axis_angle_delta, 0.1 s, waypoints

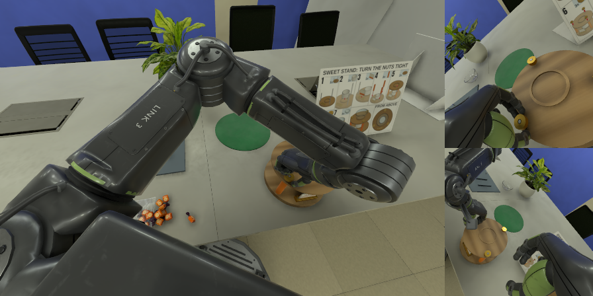R 423 -320 345, -2 -1 -100, 51 86 -2, 36, tips 15 21 125, 23 72 125, 6 73 125, -10 40 66, -22 39 60. L 355 -88 128, -2 0 -100, -82 -58 2, 28, tips 15 -25 124, 23 -69 125, 6 -68 125, -10 -41 66, -22 -39 59. Base. Head 20 50. Camera 94 23 507, 60 22 -77, 34 -94 0

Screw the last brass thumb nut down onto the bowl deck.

right position: 0.0 0.0 0.0; rotation: -0.87 0.06 0.49 0.5; gripper: 3.6; thumb: 0.0 0.0 0.0; index: 0.0 0.0 0.0; middle: 0.0 0.0 0.0; ring: 0.0 0.0 -0.1; little: 0.0 0.0 0.0
left position: 0.1 0.0 0.0; rotation: -0.04 -0.01 -1.00 7.3; gripper: 1.9; thumb: 0.0 -0.4 0.0; index: 0.0 0.6 0.0; middle: 0.0 0.3 0.0; ring: 0.0 0.0 0.0; little: 0.0 0.0 0.0
base: 0.0 0.0 0.0
head: 0.0 -0.4
